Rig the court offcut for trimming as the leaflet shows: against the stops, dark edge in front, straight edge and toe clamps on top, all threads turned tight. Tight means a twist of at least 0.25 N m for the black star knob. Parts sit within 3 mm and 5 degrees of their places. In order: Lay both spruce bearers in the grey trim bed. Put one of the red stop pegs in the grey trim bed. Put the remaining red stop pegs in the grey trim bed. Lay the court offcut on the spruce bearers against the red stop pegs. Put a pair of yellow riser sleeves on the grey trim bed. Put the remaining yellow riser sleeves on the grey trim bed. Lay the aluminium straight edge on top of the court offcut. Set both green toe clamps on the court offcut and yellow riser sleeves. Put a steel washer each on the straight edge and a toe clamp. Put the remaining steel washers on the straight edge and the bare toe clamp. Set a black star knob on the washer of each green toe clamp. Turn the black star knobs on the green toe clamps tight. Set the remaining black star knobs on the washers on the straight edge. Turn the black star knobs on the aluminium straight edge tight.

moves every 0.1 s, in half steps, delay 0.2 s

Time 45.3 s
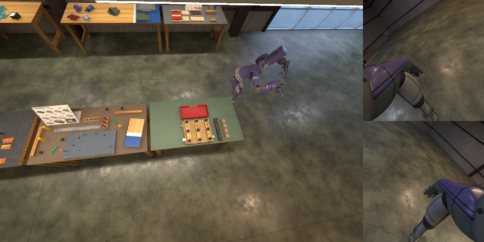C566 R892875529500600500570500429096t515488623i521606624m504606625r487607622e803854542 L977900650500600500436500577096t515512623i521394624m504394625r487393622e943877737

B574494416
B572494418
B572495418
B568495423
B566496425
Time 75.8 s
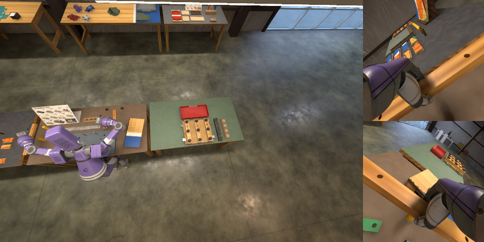C566 R302908405499600502598500520032t516520624i520567625m504567626r487566622e349852377 L046924351500600500599500512032t516479624i521432625m504432625r488433622e130872307

R428502393494556500500e427492535
R424514398496556501500e425498533
R420524399496554501500e418504532
R420530402497552500500t498537487e418510529 Lt499464487m501509497
R417532402497552500500e414512525
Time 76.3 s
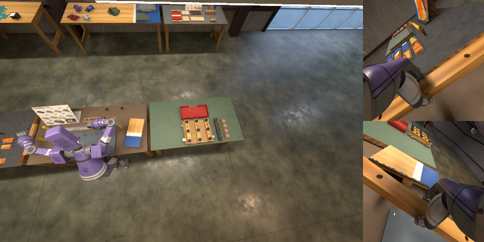C566 R285908377500600502595500470032t516520624i520567625m504567626r487566622e331843385 L046924351500600500599500512032t516479624i521432625m504432625r488433622e130872307

R416532406497552503500e420516519
R411530408497554503500e418520515
R407532409497554503500e418524512
R403532416497552503500e414522505
R400532422497552503500
